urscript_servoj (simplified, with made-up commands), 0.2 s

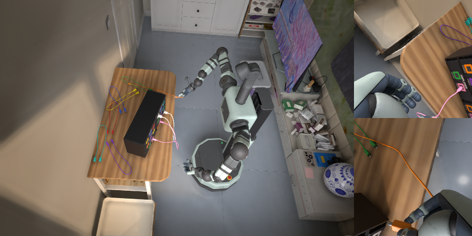R joints 40 100 105 137 14 29 54, 404 -314 122, 80 54 -26, 5 -50 -86, 1, tips 13 29 105, 13 49 106, 6 37 54, -8 36 48. L joints 154 38 -41 120 -43 -22 52, 414 307 219, 28 -94 -19, -43 -29 85, 24, tips 12 -21 104, 18 -58 106, 3 -57 105, -10 -58 102. Torso joints 714. Base. Camera 605 897 1658, -9 -54 -83, -99 9 5
right: servoj([0.7002, 1.7378, 1.8385, 2.3924, 0.2463, 0.5052, 0.9447])
right: rq_move(250)
right: set_thumb([0.013, 0.029, 0.105])
right: set_index([0.013, 0.049, 0.106])
right: set_middle([0.006, 0.037, 0.054])
right: set_ring([-0.008, 0.036, 0.048])
left: servoj([2.6933, 0.6564, -0.7111, 2.0955, -0.7483, -0.3798, 0.9055])
left: rq_move(180)
left: set_thumb([0.012, -0.021, 0.104])
left: set_index([0.018, -0.058, 0.106])
left: set_middle([0.003, -0.057, 0.105])
left: set_ring([-0.010, -0.058, 0.102])
set_torso([0.714])
set_base([0.000, 0.000, 0.0000])

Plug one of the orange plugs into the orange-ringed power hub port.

right: servoj([0.7009, 1.7341, 1.8402, 2.3856, 0.2507, 0.5005, 0.9463])
right: rq_move(255)
right: set_thumb([0.013, 0.038, 0.102])
right: set_index([0.014, 0.041, 0.103])
right: set_middle([0.005, 0.037, 0.054])
left: servoj([2.6899, 0.6543, -0.7039, 2.0942, -0.7456, -0.3770, 0.9097])
left: rq_move(181)
left: set_thumb([0.013, -0.021, 0.104])
left: set_middle([0.004, -0.057, 0.105])
set_base([-0.018, 0.012, -0.0110])
